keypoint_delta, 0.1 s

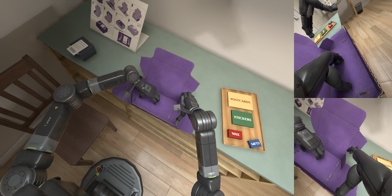R 197 677 242, -26 96 4, 32 5 95, 96, tips 15 -36 106, 21 129 107, 4 131 108, -12 131 104, -31 125 83. L 46 785 336, 0 100 0, -93 0 36, 77, tips 15 0 125, 21 -93 125, 4 -92 124, -12 -94 122, -28 -95 107. Base. Camera 1602, 5 91 40, 100 -5 0

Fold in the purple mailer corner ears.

R500500500500500500500501500t500500500i499500500m500500500r500500500l500501500 L500512500493499501501501498i500499500m500498501r500500500l500500500 B500500500
